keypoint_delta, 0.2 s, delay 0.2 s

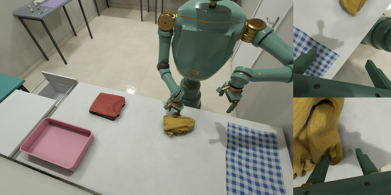R 169 935 607, 1 100 0, -76 1 65, 60. L 423 702 515, 0 100 0, -4 0 100, 110. Base. Camera 964, -3 78 63, 100 3 0

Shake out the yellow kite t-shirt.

R500514502501499495494499501 L500500500
